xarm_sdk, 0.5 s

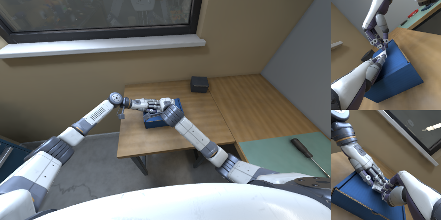R 534 -47 967, 26 1 -97, 96 4 26, 0, tips 14 41 124, 21 53 126, 3 54 126, -13 51 121, -27 49 109. L 580 49 891, 5 -30 -95, -14 94 -30, 31, tips 55 -104 74, 27 -144 96, 4 -155 99, -18 -146 97, -40 -120 89. Base. Head -7 52. Camera 123 -9 1502, 61 -7 -79, -12 -99 0
right.set_servo_cartesian([533.6, -47.3, 966.5, 165.0, 0.1, 92.3])
right.set_gripper_position(0)
right.move_thumb(14.5, 40.6, 123.8)
right.move_index(21.3, 52.6, 126.1)
right.move_middle(3.5, 54.4, 126.3)
right.move_ring(-12.7, 50.6, 121.4)
right.move_little(-27.4, 48.8, 109.3)
left.set_servo_cartesian([580.3, 48.7, 891.5, -162.2, 0.3, -171.7])
left.set_gripper_position(273)
left.move_thumb(55.4, -104.0, 74.3)
left.move_index(26.9, -144.4, 96.2)
left.move_middle(4.4, -155.3, 99.4)
left.move_ring(-18.2, -145.8, 96.5)
left.move_little(-39.8, -120.1, 88.7)
base.move(0.0, 0.0, 0.0)
head.move(-6.7, 52.1)

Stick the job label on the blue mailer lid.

right.set_servo_cartesian([533.3, -47.1, 960.8, 171.5, 0.2, 92.4])
right.set_gripper_position(381)
right.move_thumb(15.5, 14.3, 123.4)
right.move_index(21.1, 73.7, 125.0)
right.move_middle(4.1, 71.9, 125.1)
right.move_ring(-12.4, 70.4, 121.4)
right.move_little(-27.8, 71.4, 109.3)
left.set_servo_cartesian([579.5, 50.4, 885.9, -163.8, -0.2, -171.8])
left.set_gripper_position(137)
left.move_index(27.0, -143.0, 97.6)
left.move_middle(3.5, -148.1, 107.3)
left.move_ring(-18.0, -143.1, 99.7)
left.move_little(-39.7, -123.8, 84.0)
base.move(0.1, -0.1, 0.0)
